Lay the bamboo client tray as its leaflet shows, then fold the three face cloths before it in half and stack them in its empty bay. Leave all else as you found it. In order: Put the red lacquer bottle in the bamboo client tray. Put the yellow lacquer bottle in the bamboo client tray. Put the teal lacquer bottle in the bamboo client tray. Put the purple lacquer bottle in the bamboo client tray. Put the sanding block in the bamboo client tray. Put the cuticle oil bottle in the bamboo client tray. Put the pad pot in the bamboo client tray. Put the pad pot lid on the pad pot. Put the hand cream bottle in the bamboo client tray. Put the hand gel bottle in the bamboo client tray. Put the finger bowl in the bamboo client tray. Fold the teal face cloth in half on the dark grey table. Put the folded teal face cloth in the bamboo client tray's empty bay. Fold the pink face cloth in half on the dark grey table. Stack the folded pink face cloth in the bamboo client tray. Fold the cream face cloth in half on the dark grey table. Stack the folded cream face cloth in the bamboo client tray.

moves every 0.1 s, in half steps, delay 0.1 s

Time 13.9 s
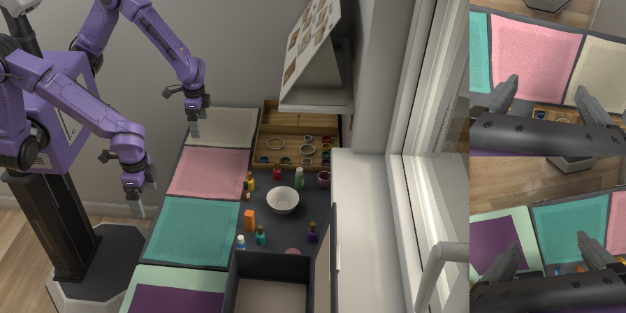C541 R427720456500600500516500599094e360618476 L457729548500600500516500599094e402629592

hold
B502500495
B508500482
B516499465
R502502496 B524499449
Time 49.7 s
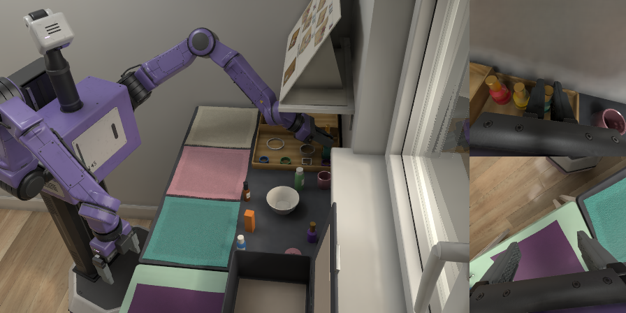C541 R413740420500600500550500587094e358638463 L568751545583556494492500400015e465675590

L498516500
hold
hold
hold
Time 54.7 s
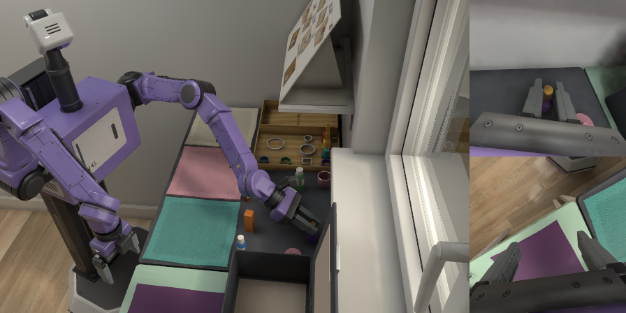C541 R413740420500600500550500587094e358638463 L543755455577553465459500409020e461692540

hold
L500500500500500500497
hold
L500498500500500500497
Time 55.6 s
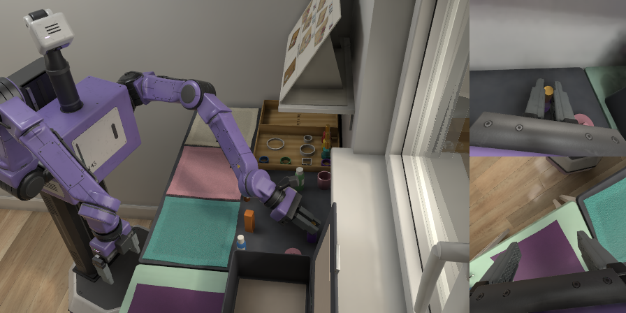C541 R413740420500600500550500587094e358638463 L543755455577553465459500409015e461693540

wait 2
L498482502
L496462504
L492440506e503464520
L488432507
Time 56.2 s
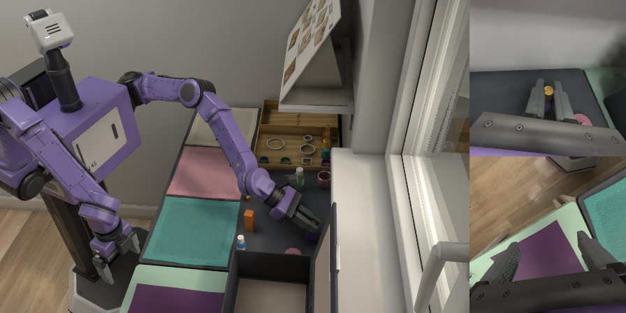C541 R413740420500600500550500587094e358638463 L543752455577553465459500409015e460690541

L479434525500498500500
L470446547500496500500
L456464572500494500500
L447480592500492500500e492424574
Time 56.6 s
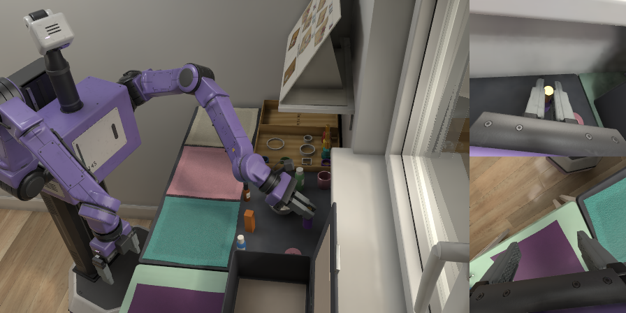C541 R413740420500600500550500587094e358638463 L539741459578553466460500408015e460680547

L443492605500490502500e492430580
L442496611500488502500e490438582
L450498614500488500500e488446580
L458500616500486500500e486458579
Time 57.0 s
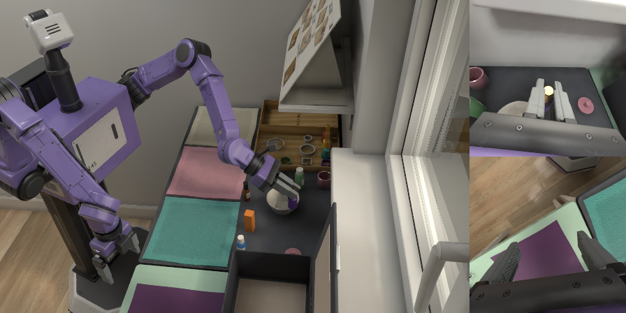C541 R413740420500600500550500587094e358638463 L529738477579553470464500407015e459667561

L474506621502486500500e490470582
L486510623502484502500
L502514626500484502500
L516518625500484500500
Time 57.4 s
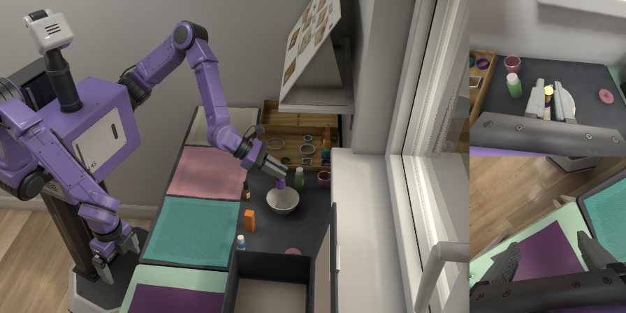C541 R413740420500600500550500587094e358638463 L523738498582553476472500404015e457661576

L534520618500484500500e502510574
L553520609502486500500e507518566
L574520588500488500500e514526547
L591516569500490500500e517528525
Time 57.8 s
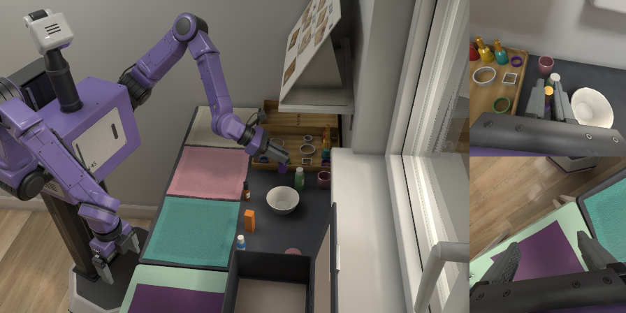C541 R413740420500600500550500587094e358638463 L528741519583553484481500402015e457661589

L602514549500492500500e522530505
L602512537502494500500e524530493
L593510529500496500500
L579508524500496500500
